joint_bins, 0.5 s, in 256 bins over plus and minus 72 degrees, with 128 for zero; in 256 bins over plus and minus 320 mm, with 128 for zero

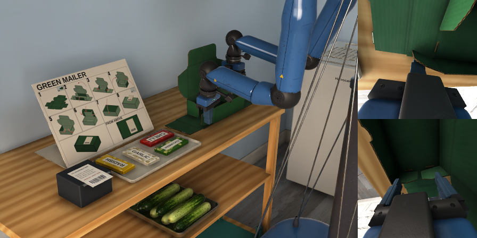R joints -15 14 91 0 -105 -75, 501 -104 81, 0 0 -100, 100 -1 0, 87. L joints -2 -4 104 9 -92 3, 431 167 34, 11 -17 -98, -1 -99 17, 0. Torso joints 738. Base. Camera -524 1486 731, 59 -70 -39, -77 -64 0

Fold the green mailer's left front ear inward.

128 128 128 128 128 128 238 117 149 105 125 122 138 1 128 128 128 128
